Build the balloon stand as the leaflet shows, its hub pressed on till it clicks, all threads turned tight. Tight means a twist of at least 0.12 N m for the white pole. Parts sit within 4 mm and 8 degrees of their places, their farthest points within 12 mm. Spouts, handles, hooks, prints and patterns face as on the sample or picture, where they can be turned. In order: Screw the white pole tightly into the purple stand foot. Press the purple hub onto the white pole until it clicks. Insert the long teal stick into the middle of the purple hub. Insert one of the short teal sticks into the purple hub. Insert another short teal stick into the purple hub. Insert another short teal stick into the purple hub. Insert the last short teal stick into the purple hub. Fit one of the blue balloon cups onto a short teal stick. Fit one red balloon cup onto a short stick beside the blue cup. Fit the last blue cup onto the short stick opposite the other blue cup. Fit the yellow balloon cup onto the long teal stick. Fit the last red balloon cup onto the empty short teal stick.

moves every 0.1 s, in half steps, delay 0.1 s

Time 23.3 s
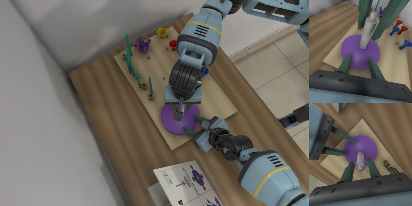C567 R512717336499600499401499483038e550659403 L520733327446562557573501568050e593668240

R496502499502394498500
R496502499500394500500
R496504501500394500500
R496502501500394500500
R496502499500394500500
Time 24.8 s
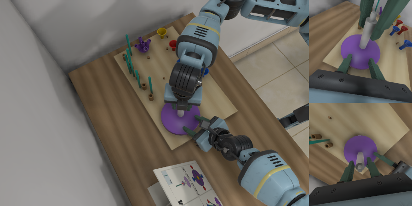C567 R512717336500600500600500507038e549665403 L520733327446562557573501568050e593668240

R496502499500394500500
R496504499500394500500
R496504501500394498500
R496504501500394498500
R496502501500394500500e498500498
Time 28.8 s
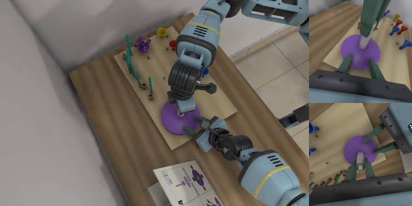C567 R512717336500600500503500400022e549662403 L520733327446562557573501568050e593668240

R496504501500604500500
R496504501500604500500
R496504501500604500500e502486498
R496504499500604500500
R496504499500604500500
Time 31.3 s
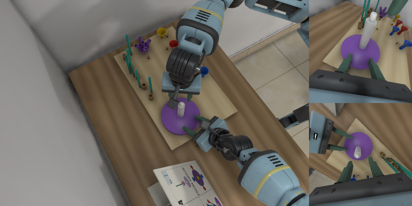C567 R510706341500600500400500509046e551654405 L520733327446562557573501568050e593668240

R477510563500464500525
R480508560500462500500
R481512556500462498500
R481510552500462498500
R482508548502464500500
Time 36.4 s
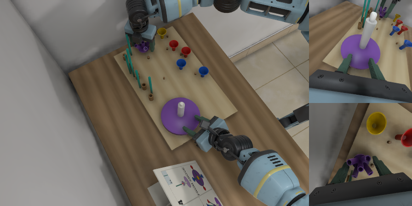C567 R477737411500600499593500463071e553677420 L520733327446562557573501568050e593668240

hold
R496502499500500500465
hold
hold
R496504501
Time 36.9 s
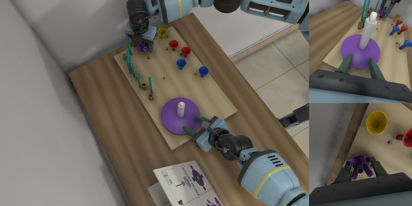C567 R477737411500600499593500463048e553677420 L520733327446562557573501568050e593668240

hold
hold
R498500500
R500484500
R506462501
R527448494e525464547
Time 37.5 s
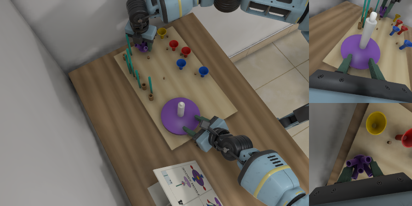C567 R477735411500600499593500463047e553676420 L520733327446562557573501568050e593668240

R545444485
R547448461500498500500
R539454434
R530462416500498498500
R523468407498498498500
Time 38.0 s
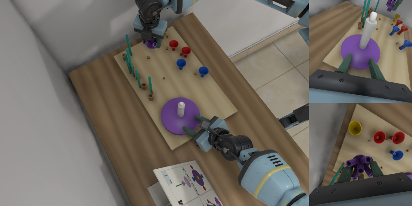C567 R488720402499600500593501464047e559668431 L520733327446562557573501568050e593668240

R520472404498496498500
R520474404e484476463
R522476404500498500500e482478461
R522476406500496500500e482486459
R525478407e485482457
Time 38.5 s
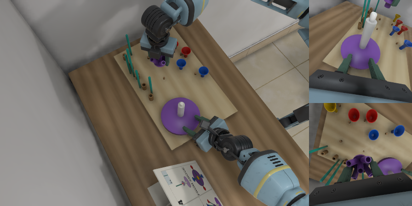C567 R496711374499600500594500466047e555662421 L520733327446562557573501568050e593668240

R528478405498496500500
R529476408500494500500
R533476408500494498500
R535478412
R533482420500496500500
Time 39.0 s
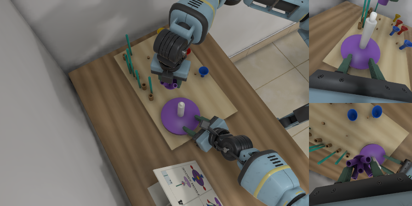C567 R504704350500600500596500471047e552658410 L520733327446562557573501568050e593668240

R526490439
R519496459498496500500
R507500481
R499502494
hold
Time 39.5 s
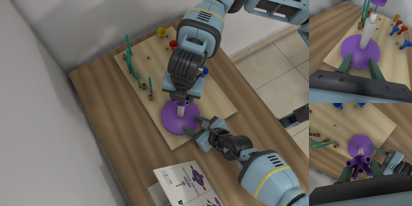C567 R512701336500600499596500473047e550656402 L520733327446562557573501568050e593668240

R496504501
hold
hold
R496510501500500498500
R497518504
R498522502
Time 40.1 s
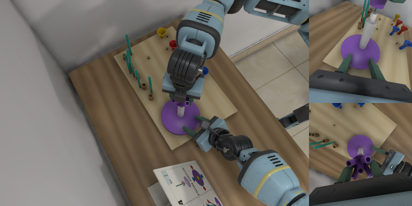C567 R512702336500600499596499473047e550656402 L520733327446562557573501568050e593668240

R496520501
R496522499
R496524499
R496530501
R496532501
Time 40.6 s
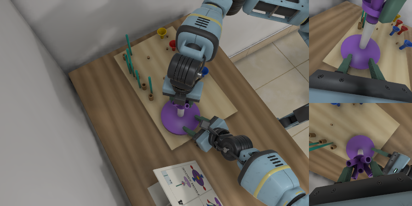C567 R512707336500600499596499473047e550659403 L520733327446562557573501568050e593668240

R496542501e498512502
R496552501502500498500e499512504
hold
R495552503
hold
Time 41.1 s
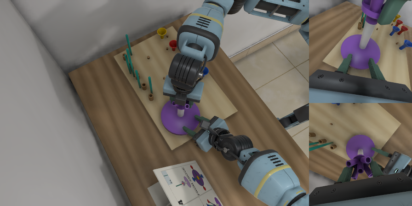C567 R512708336499600498596501473047e550659403 L520733327446562557573501568050e592668240

hold
R495536503
R495522503
R496508501
R496496501
R496494501
hold
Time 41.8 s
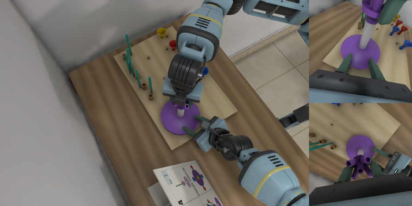C567 R512708336500600500596500473047e550658402 L520733327446562557573501568050e593668240

hold
R496494501500500498525
hold
hold
hold
hold
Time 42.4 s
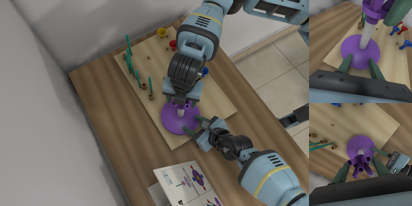C567 R512706336500600500596500473072e550658402 L520733327446562557573501568050e593668240

hold
R498492500
R498472500
R491452507502496500500
R481440517508486501500
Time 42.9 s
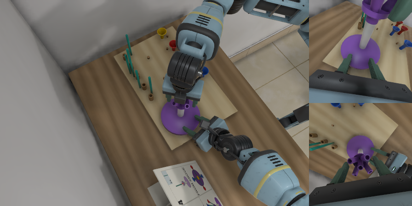C567 R512703336500600500596500473072e550657402 L520733327446562557573501568050e593668240

R471436528512478502460
R459444538516474503500
R449454548518472503500
R445466552518470503500
R443476551518470503500
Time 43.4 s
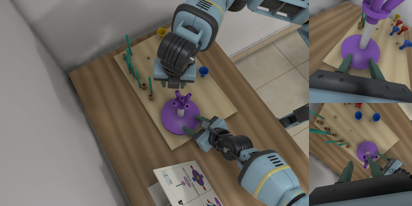C567 R504687344497599511600504493038e552649397 L520733327446562557573501568050e593668240

R441486553518470503500
R441494551518470503500
R443502549518470503500
R446510548517470505500
R448514546517470505500
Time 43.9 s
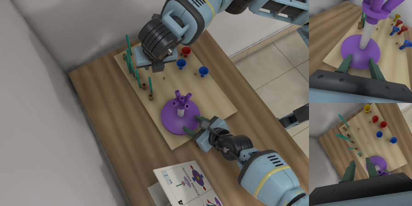C567 R488683360488596526597505526032e552648393 L520733327446562557573501568050e593668240

R448516546518470503500
R450518544518470503500
R455520541517470505500
R457522540515472505500
R464522533514476502500
